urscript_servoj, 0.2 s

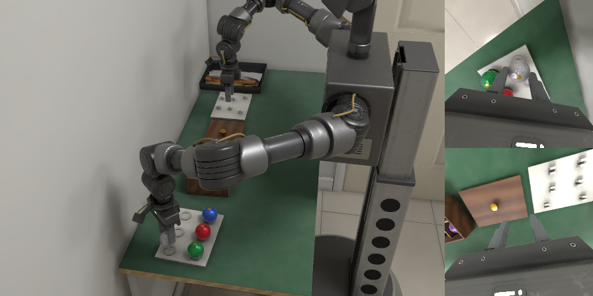R joints 112 36 -119 112 -69 10 -18, 497 -270 153, 0 0 -100, 2 -100 0, 45. L joints 104 46 -125 90 -65 10 -1, 542 417 81, 0 0 -100, 73 -69 0, 44. Torso joints 704. Base. Camera 140 1292 1120, 19 -77 -61, -98 -22 -4
servoj([1.9480, 0.6262, -2.0749, 1.9470, -1.2045, 0.1788, -0.3087]) # right
rq_move(151) # right
servoj([1.8094, 0.8060, -2.1823, 1.5630, -1.1323, 0.1721, -0.0116]) # left
rq_move(153) # left
set_torso([0.704])
set_base([0.000, 0.000, 0.0000])

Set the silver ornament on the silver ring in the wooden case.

servoj([1.9480, 0.6264, -2.0751, 1.9456, -1.2046, 0.1796, -0.3103]) # right
servoj([1.8793, 0.7946, -2.1752, 1.6189, -1.1839, 0.1938, 0.0425]) # left
rq_move(158) # left
